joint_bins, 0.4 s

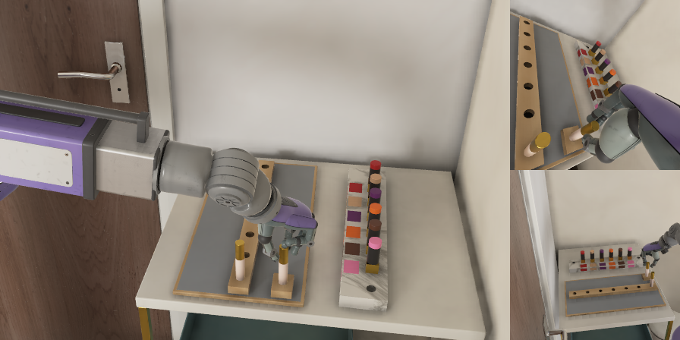R joints -16 82 63 30 -58 -54, 613 249 917, 0 0 -100, 51 86 0, 19, tips 15 30 122, 23 63 123, 6 65 123, -9 31 78, -18 32 70. Torso joints 690. Base. Camera 874 -530 1619, -31 77 -55, 93 37 0

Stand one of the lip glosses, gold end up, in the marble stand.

128 127 128 128 129 127 20 128 131 128 128 125 127 128 124 128 128 128 128 128 128 128 128 128 128 128
